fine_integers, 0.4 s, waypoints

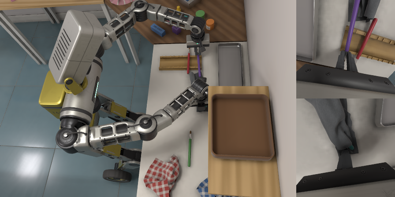R 545 54 15, 4 0 -100, 100 9 4, 0. L 523 366 52, 0 0 -100, -100 -5 0, 9. Base. Camera 549 -502 1222, -20 44 -88, 98 10 -17
54497,5442,1503,21040,22963,377,0,52282,36563,5177,-22751,21660,63,878,0,0,0

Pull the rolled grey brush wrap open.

54484,5432,1128,21032,22956,348,245,52289,37282,5135,-22759,21659,64,656,0,1,0
